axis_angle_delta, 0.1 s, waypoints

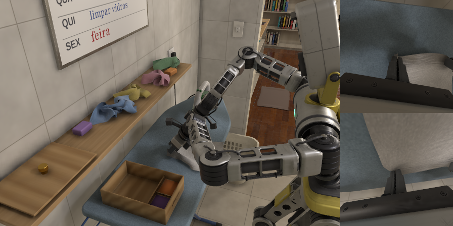R 550 -103 917, 54 5 -84, -8 100 0, 2. L 558 39 918, 52 -13 -84, -24 -97 0, 2. Base. Camera 236 941 1653, 30 -81 -50, -94 -33 -2

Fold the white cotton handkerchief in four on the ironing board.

right position: 2.1 -0.3 -0.3; rotation: -0.18 -0.29 0.94 3.6; gripper: 0.3
left position: 2.1 0.0 -0.4; rotation: 0.72 -0.68 0.13 0.4; gripper: 0.5
